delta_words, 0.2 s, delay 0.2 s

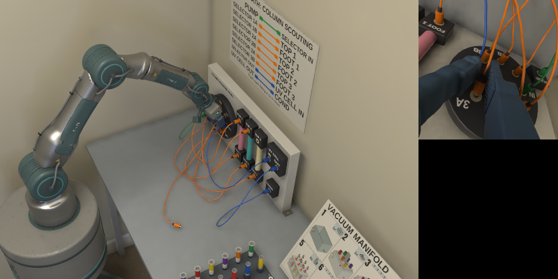R 33 1285 1462, 33 91 26, -63 0 78, 12. Base. Camera 1451, 0 69 73, 100 0 0

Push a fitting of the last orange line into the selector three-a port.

R left 1 up 4 tipnear 4 cw 3 tipleft 5 close 12 B500500500
